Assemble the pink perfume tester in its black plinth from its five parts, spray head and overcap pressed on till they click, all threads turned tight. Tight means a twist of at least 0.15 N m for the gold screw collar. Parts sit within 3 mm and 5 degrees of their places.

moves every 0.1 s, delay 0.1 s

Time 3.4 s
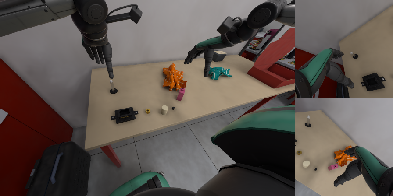C546 R556550350500600501456499590096t515488623i521606624m504606625r487607622l472604602e617502260 L464548337500600500544500410096t515512623i521394624m504394625r487393622l472396602e410520262

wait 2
Ri501500500r500489501l500498501
Ri502500500m501500500r500458494l502476507
Ri502500500m502500500r502437467l506446496
Rm502500500r503450448l507440468
Rl505462455
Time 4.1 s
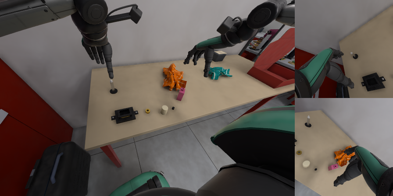C546 R556550350500600501456499590096t515488623i523605624m505606625r488561613l474576609e617502260 L464548337500600500544500410096t515512623i521394624m504394625r487393622l472396602e410520262

Rl501489465
Rl500500486
Ri500498501r500501495l500501494
R500504502500497500500t500506501i500491501m500494500 L496500500500502500500
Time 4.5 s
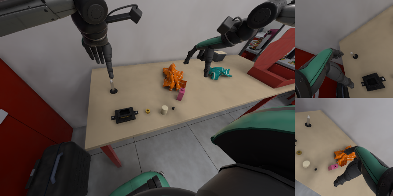C546 R556550350500600501456499590096t515488623i523606624m506606625r490539571l478538563e617502260 L464548337500600500544500410096t515512623i521394624m504394625r487393622l472396602e410520262

R501512504500493500500t500511501i500486501m500488500 L489500500500505500500
R502521508500488500500t500512501i501488500m500488500 L478500500500509500500
R502529511500483500500t500513500i501490500m500488500 L468499501500514500500
R502533513500480500500t500512500i500489500m500488500 L462500501500517500500
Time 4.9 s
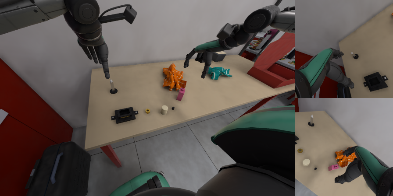C546 R557554352500600501448500586081t515498624i523592626m506596625r490540566l478539560e617505262 L460548337500600500538500407096t515512623i521394624m504394625r487393622l472396602e406522260

R503535513500480500500t500512500i500496500m500488500 L459500501500518500500
R503534513501480500500t500506500i500496500m500495500 L459500501500518500500
R503534513501480500500t500504500i500497500m500496500 L459499501500518500500
R503534512500480500500t500507499i500494499m500496499r500500499l500501499 L460500501500518500500e482507478
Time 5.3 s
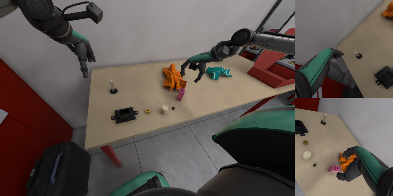C546 R558568357500600501427500568056t515512624i524584626m506582625r490540566l478539560e619514270 L444548338500600500514500401096t515512623i521394624m504394625r487393622l472396602e396526250

R503534512500480500500t500501500i500498500m500498500r500500499l500501500 L460500500500518500500e485506480
R503530511500482500500t500508500i500496500m500496500l501500499 L465500500500515500500e489505485
R502525510501485500500t500498500i500501500m500501500r500500501l501500500 L474500500500511500500e493504490
R502516506501490500500 L485500500500507500500
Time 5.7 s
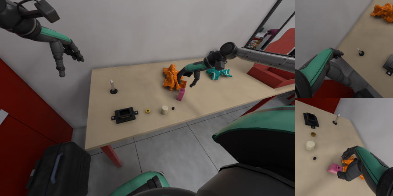C546 R559581362500600500411500546048t515516624i524579625m506579625r490540566l479539559e618522279 L429548338499600500490500400096t515512623i521394624m504394625r487393622l472396602e390529243

R501507503 L494498500
R501501500
hold
L500500500
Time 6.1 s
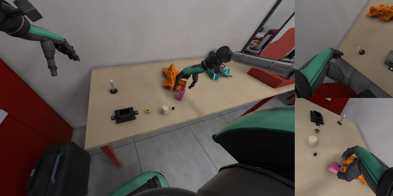C546 R559585364500600501408499538051t515514624i524580625m506580625r490540566l479539559e617525282 L425548338500600500484500401096t515512623i521394624m504394625r487393622l472396602e389529241

R500500500
R500504500
R501509500500500499500
R501515500
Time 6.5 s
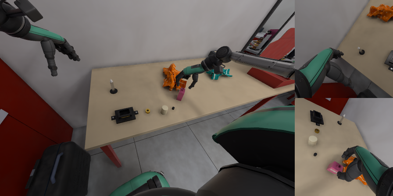C546 R559586364500600501408500538051t515514624i524580625m506580625r490540566l479539559e617525282 L425548338500600500484500401096t515512623i521394624m504394625r487393622l472396602e389529241

R501518500
R500519500
R500518500t500503500i500497500m500497500
R500515500t500505500i500495500m500496500
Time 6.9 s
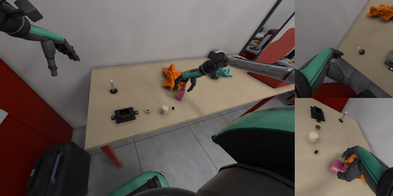C546 R560593364501600501408500538051t515514624i524580625m506580625r490540566l479539559e616527283 L425548338500600500484500401096t515512623i521394624m504394625r487393622l472396602e389529241

R500511499m500496500
R500506499t500504500i500495500m500496500
Rt500503500i500496500m500496500
Rt500503500i500496500m500496500
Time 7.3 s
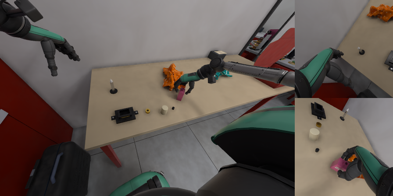C546 R560597364501600501408500538042t515518624i524575625m506576625r490540566l479539559e616527284 L425548338500600500484500401096t515512623i521394624m504394625r487393622l472396602e389529241

Rt500503500i500496500m500496500
Rt500503500i500496500m500496500
Rt500503500i500496500m500496500
Rt500503500i500496500m500496500
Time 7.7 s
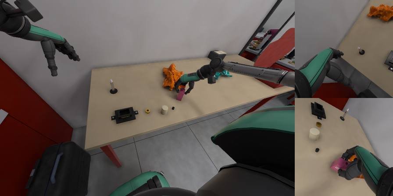C546 R560598364501600501408500538032t515522624i524569625m506570625r490540566l479539559e616527284 L425548338500600500484500401096t515512623i521394624m504394625r487393622l472396602e389529241

Rt500503500i500496500m500496500
Rt500504500i500501500m500496500
R499495500500501500500t500499500i500499500m500501500
R498487499t501513497i499493498m500495498r500500498l500500499
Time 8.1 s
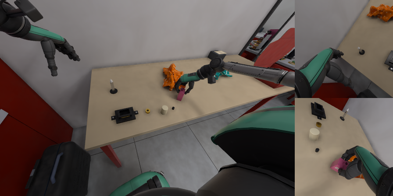C546 R560597364501600501408500538028t515524624i524567625m506566625r490540566l479539559e616527284 L425548338500600500484500401096t515512623i521394624m504394625r487393622l472396602e389529241

R488478495500504500500t502526492i498486496m500488495r500500497l500500497
R475472488500507500500t503534487i498483494m500484493r500500497
R462471483500511500500r500500497l501500497
R454474479500513500500t504533487i497482494m499483493r500500497
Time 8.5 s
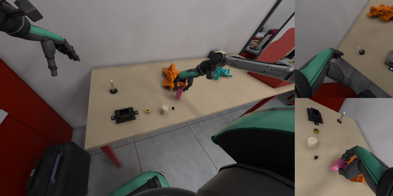C546 R553589361501600501410500545024t515527624i524565625m507566625r490540563l479539557e616525282 L425548338499600500484500401096t515512623i521394624m504394625r487393622l472396602e389529241

R450482477500515500500r500500497l500501498
R448491476499515500500i497482494r500500497l500500498
R446497476499516500500
R446499476500516500500m499484493r500501497l500501498
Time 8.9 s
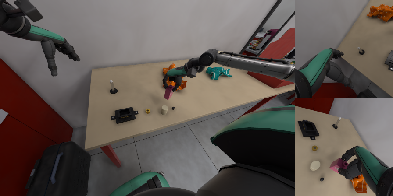C546 R533583352502600501421501561024t515526624i523565625m507565625r491540560l479540554e616524283 L425548338499600500484500401096t515512623i521394624m504394625r487393622l472396602e389529241

R446499476500516501500
R447499476500516501500
R447499476500516500500r499501499l500501499e463547540
R446499476500516500500e452547542
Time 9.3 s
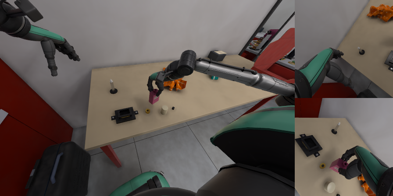C546 R512583342501600500436500577024t515526624i524565625m507565625r491541558l479541552e609538294 L425548338499600500484500401096t515512623i521394624m504394625r487393622l472396602e389529241

R446499476500516500500
R446500476500516500500r500501499l500500499
R447501476501516500500
R449502477500515499500
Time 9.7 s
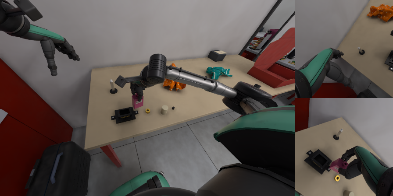C546 R490582333500600500455500589024t515526624i524565625m507565625r490542557l478542551e588555310 L425548338499600500484500401096t515512623i521394624m504394625r487393622l472396602e389529241

R460506481500512499500
R476512489500507500500
R491513495
hold
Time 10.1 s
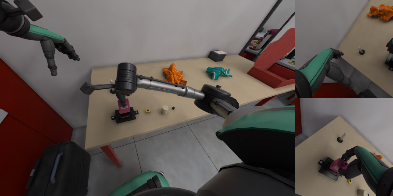C546 R476586327500600500469500595024t515526624i524565625m507565625r490542556l478542551e565563316 L425548338500600500484500401096t515512623i521394624m504394625r487393622l472396602e389529241

R501501499500500500500
hold
hold
R499499500501500500500
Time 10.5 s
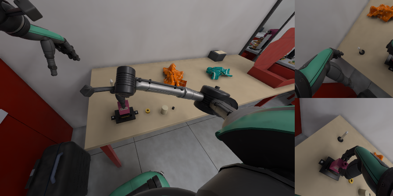C546 R476587326500600500469500595024t515526624i524565625m507565625r490542556l478542551e565564315 L425548338500600500484500401096t515512623i521394624m504394625r487393622l472396602e389529241

R499500500503501500500
R500503499
R500506499
R500510500
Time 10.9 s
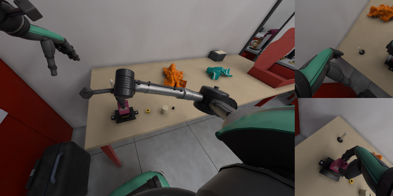C546 R476588326500600503470497595024t515526624i524565625m507565625r490542556l478542551e564565315 L425548338500600500484500401096t515512623i521394624m504394625r487393622l472396602e389529241

R500512500
R501511499
R500507500e503499499
R500503500
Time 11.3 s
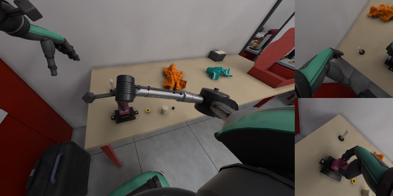C546 R476592326500600503470498595024t515526624i524565625m507565625r490542556l478542551e565566314 L425548338500600500484500401096t515512623i521394624m504394625r487393622l472396602e389529241

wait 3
Rt503526491i499487496m499488495r500501500
Rt501509498i500496499m499496499
Rt500499500i500501500m500501500r500499500
Rt500499500i499501500r500499500
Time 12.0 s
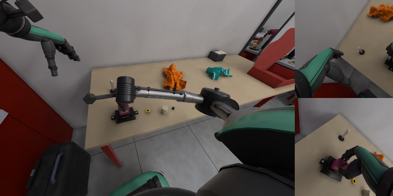C546 R476593327500600503470498595025t515526624i524565625m507566625r490543556l478542551e566566314 L425549338500600500484500401096t515512623i521394624m504394625r487393622l472396602e389529241

Rt500499500i499502500m500502500
Rt500498500i500502500m500502500
Rt500495500i500505500m500506500r500500501l500499501
R500498499t500491500i500509500m500509500r500498503
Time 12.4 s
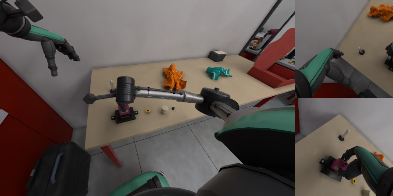C546 R476593327500600503470498595031t515523624i524568625m507569625r490542556l478542551e566566314 L425549338500600500484500401096t515512623i521394624m504394625r487393622l472396602e389529241

R500491499t500494500r500499506l500499504
R500483500
R498473503500498500500r500500503l501499506
R495469508500496500500r500500502
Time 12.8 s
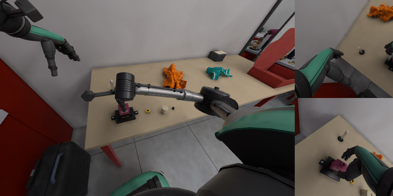C546 R476589327500600503470498595046t515516624i523577625m507577625r490541562l478540555e565565315 L425549338500600500484500401096t515512623i521394624m504394625r487393622l472396602e389529241

R489475521501490500500r500500502l501499504
R483487533501485500500t500504500i500497500m500498500r500500503
R479496540501481501500t500505500i500495500m500495500
R478498542501480502500t500505500i500495500e499491504
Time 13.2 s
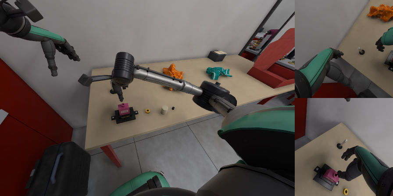C546 R471580336500600503455497589043t515518624i523575625m507576625r490540565l479539559e563561317 L425548338499600500484500401096t515512623i521394624m504394625r487393622l472396602e389529241

R478499542501480502500t500504500i500495500m500495500
R478498542502481502500t500504500m500496500
R477498541502481502500m500499500
R477498542502481502500t501512498i500494499m499494499r500500498l500500498
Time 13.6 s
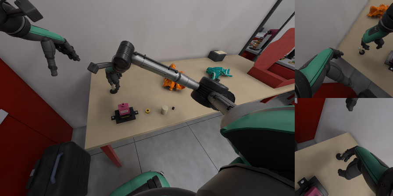C546 R462580352498600504433496574032t515523624i523569625m507570625r490540566l479539560e561558319 L425548338499600500484500401096t515512623i521394624m504394625r487393622l472396602e389529241

R478500542501480502500t500501500i500499500m500499500r500500501l500501500
R479501540501481502500i500501500r500500501l500500501
R483503532501485502500m500502501l500500501
R488503522502490502500
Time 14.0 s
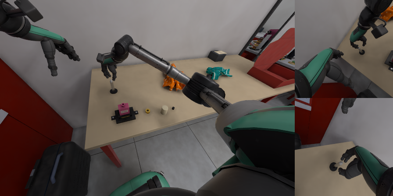C546 R453580368496600504416495554028t515526624i523568625m506568625r490540566l479539560e551555321 L425548338499600500484500401096t515512623i521394624m504394625r487393622l472396602e389529241

R494502512
R498500505501498501500
hold
hold
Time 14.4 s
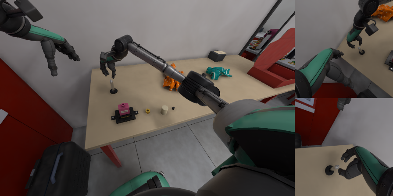C546 R451580373495600505413493548029t515524624i523569625m506569626r490540566l478539560e547554321 L425548338499600500484500401096t515512623i521394624m504394625r487393622l472396602e389529241

hold
R501505499
R501509499
R501515499
R500517499t500503500i500498500m500497500
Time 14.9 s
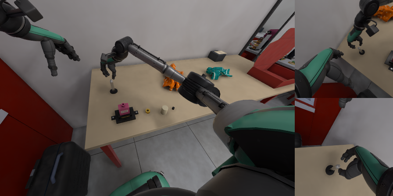C546 R451582373494600505413493548029t515524624i523569625m506569626r490540566l478539560e547555321 L425548338500600500484500401096t515512623i521394624m504394625r487393622l472396602e389529241

R501517499t500505500i500496500m500494500e503504499
R500512499t500505500i500496500
R500506500t500504500i500495500m500494500
Rt500504500i500495500m500494500
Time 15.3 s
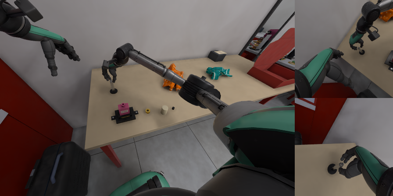C546 R451588372494600505413493548021t515529624i523566625m506564626r490540566l478539560e548557320 L425548338500600500484500401096t515512623i521394624m504394625r487393622l472396602e389529241

Rt500504500i500495500m500494500
Rt500504500i500495500m500494499
Rt500504500i500495500m500494499
Rt500504500i500495500m500499499
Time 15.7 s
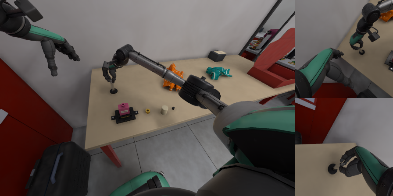C546 R451589372494600505413493548011t515533624i524560625m506558626r490540566l478539560e548557320 L425548338500600500484500401096t515512623i521394624m504394625r487393622l472396602e389529241

Rt500499500i500495500
Ri500494500
Rt500503499i500499499m500498499
R501495500t500508498i499497498m500496498r500500499l500500499
